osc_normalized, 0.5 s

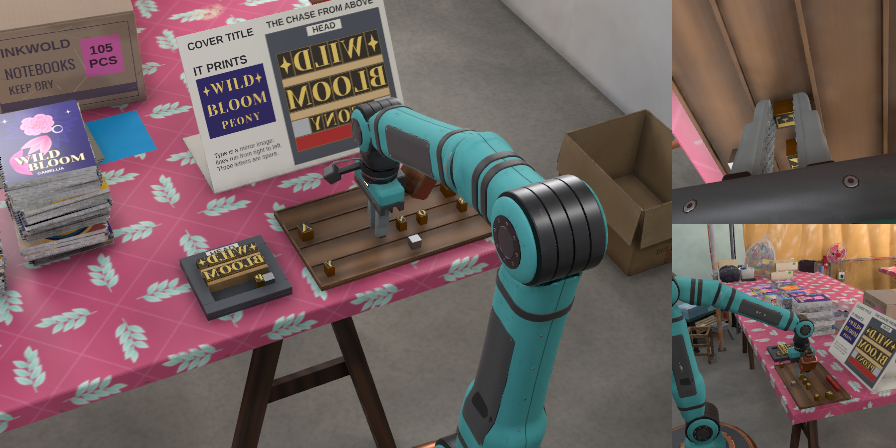R 501 -13 33, 0 0 -100, 100 0 0, 16. Camera -857 647 1378, 69 -29 -66, -40 -92 -1

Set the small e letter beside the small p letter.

[-0.004, 0.012, 0.168, 0.000, -0.011, -0.001, 0.78]
